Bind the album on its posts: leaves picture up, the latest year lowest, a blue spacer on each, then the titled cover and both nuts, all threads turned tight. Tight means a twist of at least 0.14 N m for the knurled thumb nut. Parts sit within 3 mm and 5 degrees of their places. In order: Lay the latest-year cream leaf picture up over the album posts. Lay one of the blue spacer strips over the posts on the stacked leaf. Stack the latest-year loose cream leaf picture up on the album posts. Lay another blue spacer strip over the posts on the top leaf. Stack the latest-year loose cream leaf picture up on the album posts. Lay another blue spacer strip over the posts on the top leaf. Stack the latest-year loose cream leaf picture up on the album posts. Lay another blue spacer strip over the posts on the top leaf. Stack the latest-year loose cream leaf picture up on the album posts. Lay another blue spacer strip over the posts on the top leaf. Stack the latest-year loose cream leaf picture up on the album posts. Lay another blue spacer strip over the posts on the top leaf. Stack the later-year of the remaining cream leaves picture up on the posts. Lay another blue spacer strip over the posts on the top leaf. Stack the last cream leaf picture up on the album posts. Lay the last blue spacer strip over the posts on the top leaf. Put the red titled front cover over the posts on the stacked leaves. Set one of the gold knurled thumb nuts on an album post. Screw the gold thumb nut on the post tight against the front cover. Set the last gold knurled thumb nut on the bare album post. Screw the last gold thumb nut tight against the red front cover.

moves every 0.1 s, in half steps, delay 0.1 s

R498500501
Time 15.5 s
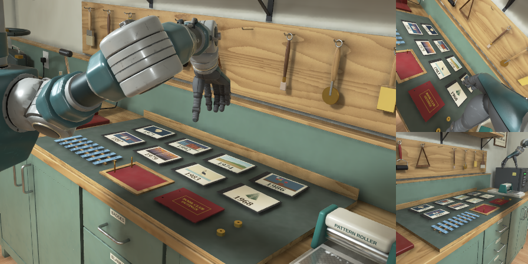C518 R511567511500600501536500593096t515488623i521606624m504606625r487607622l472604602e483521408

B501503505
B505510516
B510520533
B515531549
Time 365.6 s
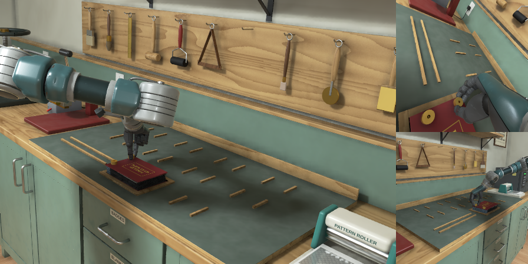C518 R455632593500600502507498600013t515531625i523561625m506558625r490543556l478542551e481561493

R497504497
R498506499
hold
Rt502513496i499493498m499493496
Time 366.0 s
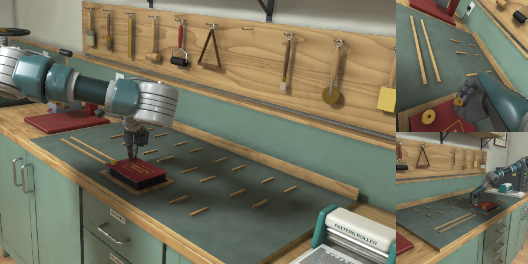C518 R455632593500600502507498600013t515531625i523561625m506558625r490543556l478542551e481561493

Rt502515496
Ri499492498
Rt502516495m500493497
R494500495500508500500
R490498495500522500500t502515495
R490498495500544500500
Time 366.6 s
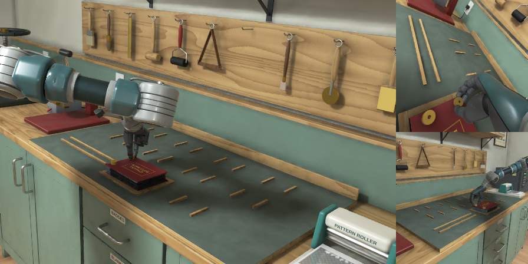C518 R455632593500600502513498599013t515532624i524561625m506559625r490543556l478542551e481561493

R490498495500564500500t503513496
R491498496500576500500
R489498497500580500500
R489498499500582500500e486538560
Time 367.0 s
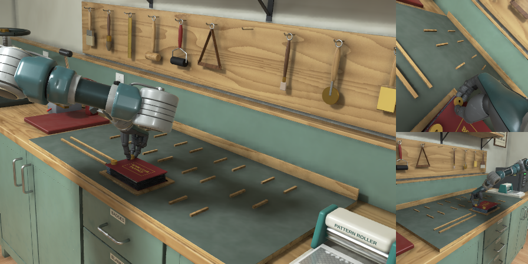C518 R454632592501600502558498581013t515533624i524561626m506560625r490543556l478542551e480567500

R489498499500580500500e482536568
R492498500500580500500
R492498500500580500500
R492498500500580500500
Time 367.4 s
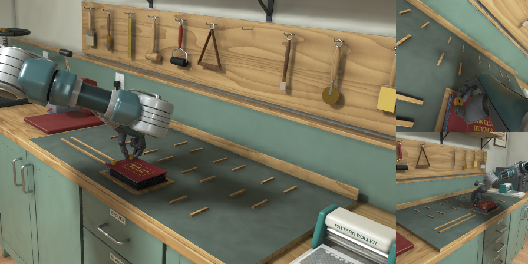C518 R454632592501600501592498538013t515533624i524561626m506560625r490543556l478542551e476575513

R492498502500580500500
R492498502498580501500e464526569
R490500503498580501500t504512497i498491497e477482573
R493500504500580500500e487440579
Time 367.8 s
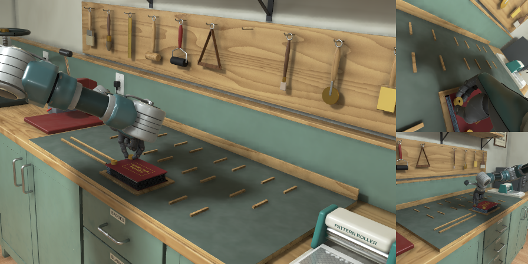C518 R453632592501600500600499490013t515533624i524562626m506560625r490543556l478542551e471580522

R495498504500578500500e489430572
R495498504500562500500e488452551
R495498504500540500500e490474530
R496498501500520500500
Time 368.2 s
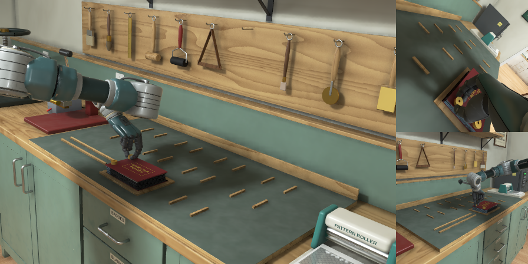C518 R453632592502600499583498444013t516532625i524562626m506559625r490543556l478542551e468569537

hold
hold
Rt502509498i499493498m500494497
R495498504501496502500t501503499i500498499m500498499e501488504
R494498502501492502500t500499500i500501500m500501500e505478503
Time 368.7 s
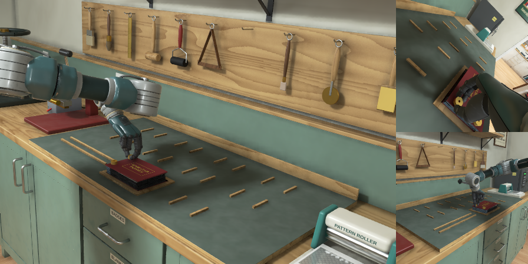C518 R453632592502600498581498441013t516532625i524562626m506559625r490543556l478542551e468568537

R494498502500486500500i500501500m500501500e504482501
R496498501500476500500t500498500i500501500m500501500
R496498499500462500500t500497500i500501500m500502500
R498498499500438500500t500494500i499504500m500506500r500499501l500499501
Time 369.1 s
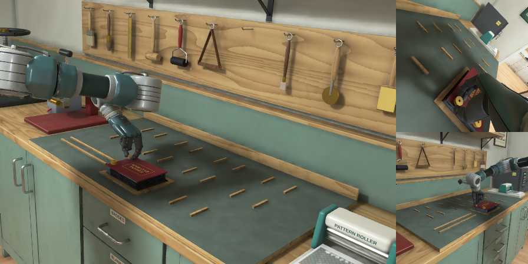C518 R453632593502600498588498452018t516530625i524565626m506562625r490543556l478542551e469565536

R497498497500416500500t500493499i499507499m500509499r500500503e529474456
R499498496500406500500m500508499r500498506l501498505
R498498494501404502500t499498500i500501500m500503500r500499503l501499504
R498498494501404502500r500497504
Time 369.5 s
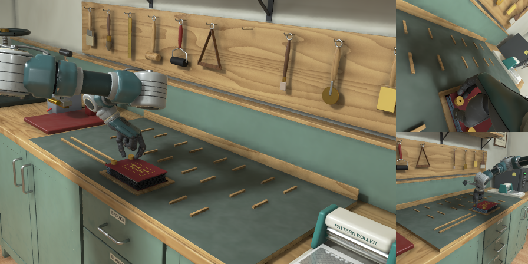C518 R453632593502600500600498499032t516524624i523571625m506570625r490542559l478540553e474561529

R499498496500404500500r500499505l500500502
R497498497502404499500m500499500
R499498498502402499500r500500502l500500502
R499498498501402502500r500500501l500500502
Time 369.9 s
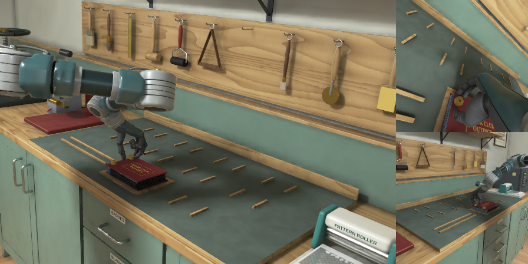C518 R453632592502600501578498562032t515524625i523570626m506570625r490540565l478539557e480557512

R501500498501404502500
R501500498501414502500
R502500499501424502500l501500501
R501498502501430502500e502480487
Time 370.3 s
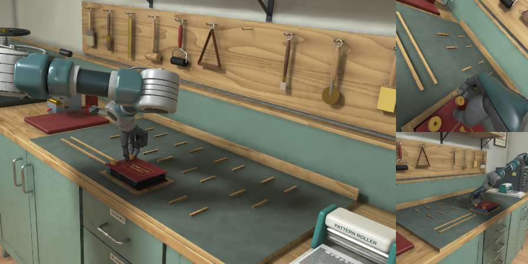C518 R454632592500600501517499599031t515524625i523570626m506570625r490540566l478539559e482553496

R501498502502438499500
R502498501502444499500
R502500499500446500500
R500500500500444500500
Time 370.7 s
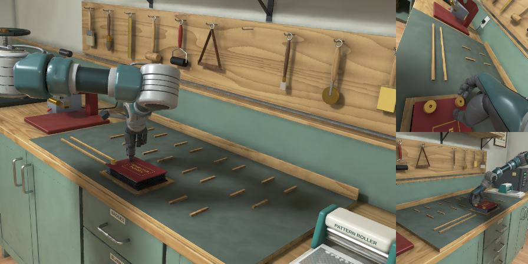C518 R454632592499600501479499598031t515524625i523570626m506570625r490540566l479539559e482551496

R498500501500442500500
R498500501500440500500
R498500501500432500500
R496498501500418500500e493512556
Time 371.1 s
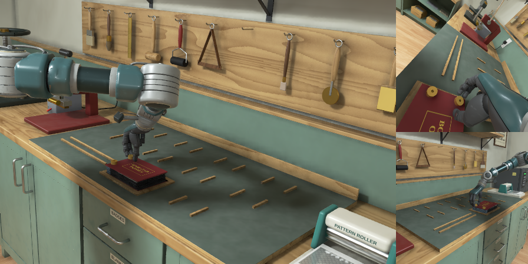C518 R455632593499600501443499582031t515524625i523570626m506570625r490540566l479539559e482552500

R496498501500406500500
R497498503500402500500
R496500501500402500500
R496498501500402500500e471512594
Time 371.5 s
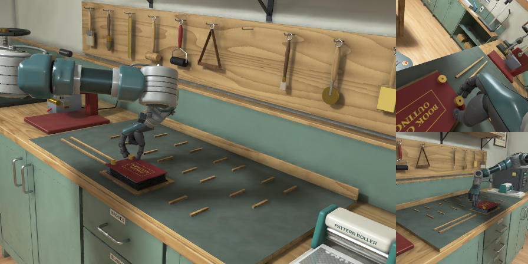C518 R454632593498600500403498526031t515524625i523570626m506570625r490540566l479539559e479556517

R496498499498402501500
R498498499498402499500
R498498499499404498500e461504580
R498498501499404498500
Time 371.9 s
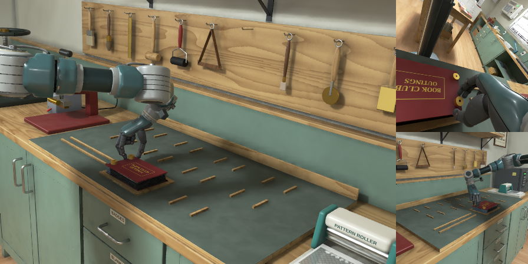C518 R454632594497600499409497459031t515524625i523570626m506570625r490540566l479539559e472557534

R498498501499402498500
R496500499499402498500e463494559
R497498497499416498500
R498496499499442498500
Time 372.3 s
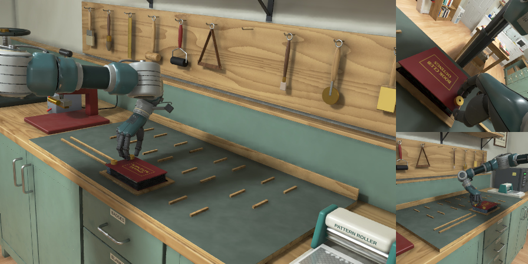C518 R453632594498600499447498415031t515524625i523570626m506570625r490540566l479539559e467556543

R499498496499468498500
R499500498
hold
hold
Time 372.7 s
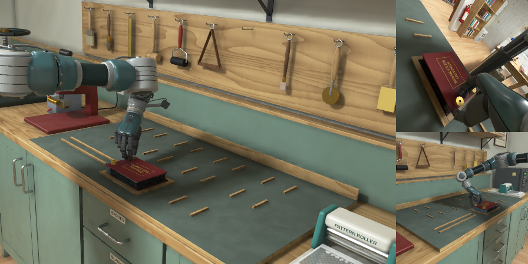C518 R453632594499600498473498404031t515524625i523570626m506570625r490540566l479539559e465555546

hold
R496500499500504500500t500506500i501494500m500495500
R496500499500508500500t500511500i501489500m500489500
R498500499500512500500t500504499i500498499m500499500
R499500498500518500500t501507498i499497499m500498499r500500498l500500498
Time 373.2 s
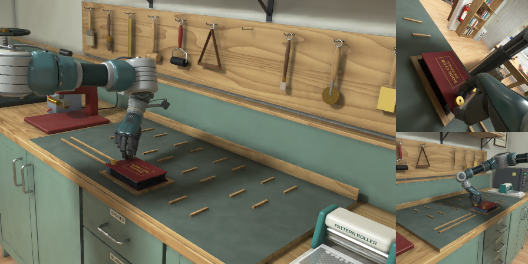C518 R453632594499600498470498405017t515531625i525564626m506563625r490540566l479539559e465556545

R500500500500530500500t501510497i498495498m500497498r500500497
R500498500502542499500t501511497i499493498m500495498r500500497l500500497
R499498498502568499500t501506499i499495499m500497499r500500497e519504474
R499498498502594499500i499494499r500500497l501501498
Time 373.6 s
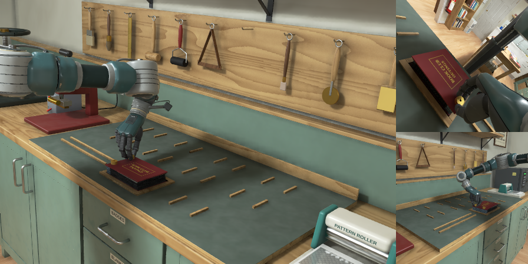C518 R453632594499600498452498412014t515535623i524564625m506564624r490540564l479539557e466557544

R499498498500610500500r500500497l501501498
R499500496502612499500r500500497l500501498e544498421
R499500496502612499500
R497500497502612499500t501507498i499494498m500497499r500501497l500500498
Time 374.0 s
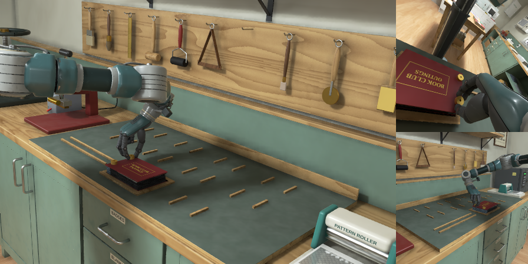C518 R454632594498600499404498473014t515534624i524564626m506563624r490540560l479541554e475556526

R497500497502612499500t501509497i499493498m500496499l500501498e534490401
R497500497502610499500t502510497l500501498
R497498497502604501500t502512496i499492498m500495499r499501499
R497498497502596499500t502510497i499493498m500496499e513478430
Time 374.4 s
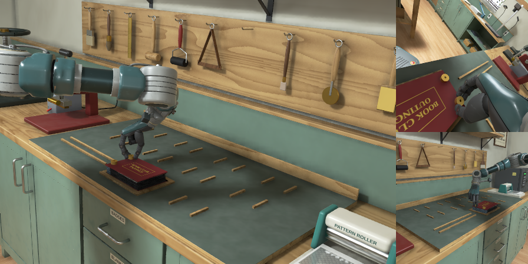C518 R454632593499600500413499548013t515534624i524563625m506562624r490541557l478542552e481554507

R497498497502582499500t502508497i499494498r500501499l500500499
R495498497502566499500t502510497r500501499
R495498497502556501500t502509498
R495498497501552502500t502508498i498495499m499497499r500501499e503482489
